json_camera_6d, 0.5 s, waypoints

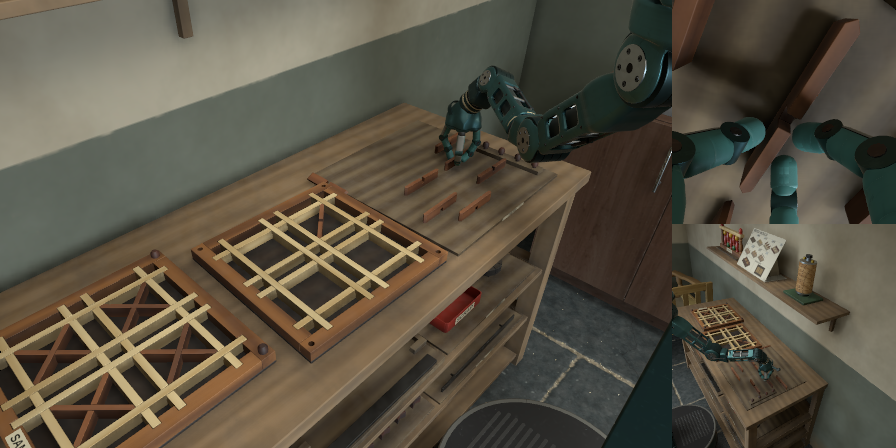R 332 -181 1424, 0 80 60, 71 42 -57, 20, tips 0 -24 153, 13 8 153, -14 8 152. Base. Camera 745, 0 -80 -60
{"arm": {"position": [0.332, -0.181, 1.424], "rotation": [0.706, -0.425, 0.567, 0.708, 0.419, -0.568], "gripper": 0.020, "thumb": [0.000, -0.024, 0.153], "index": [0.013, 0.008, 0.153], "middle": [-0.014, 0.008, 0.152]}, "base": [0.000, 0.000, 0.000]}

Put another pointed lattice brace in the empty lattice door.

{"arm": {"position": [0.332, -0.181, 1.424], "rotation": [0.712, -0.421, 0.561, 0.702, 0.424, -0.573], "gripper": 0.010, "thumb": [0.000, -0.019, 0.153], "index": [0.008, 0.005, 0.153], "middle": [-0.009, 0.005, 0.152]}, "base": [0.000, 0.000, 0.000]}
